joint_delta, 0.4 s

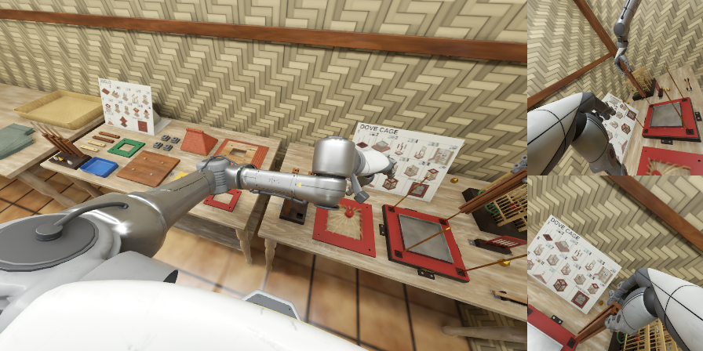R joints 92 90 -109 88 101 -31 14, 675 -600 343, 1 2 -100, 100 2 1, 18, tips 16 35 136, 26 69 137, 7 69 137, -11 81 131. L joints 54 17 -62 122 19 -75 49, 517 -176 327, 22 -26 -94, -60 72 -34, 104, tips 9 10 133, 25 -112 135, 6 -113 135, -11 -113 131. Torso joints 820. Base. Camera 129 20 735, 61 20 -77, 31 -95 0

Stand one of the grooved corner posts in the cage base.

R440462458490464605539485t504521494i499491498m499491497r500500500 L500500500501500500500500t500500500i500500500m500500500 B500500500
